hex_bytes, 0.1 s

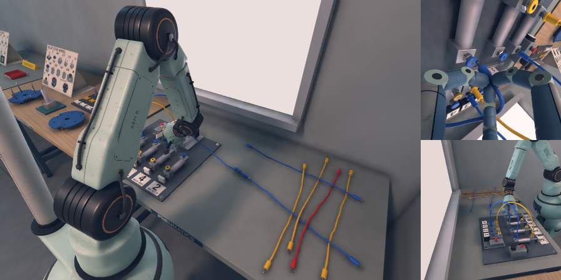R -197 592 784, -50 70 51, -49 -72 49, 7, tips 0 -13 129, 9 5 134, -11 4 134. Base. Camera 693, 0 60 80, 100 1 0

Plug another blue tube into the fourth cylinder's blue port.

800800800800800800FFB800800800800800800800800800800800800
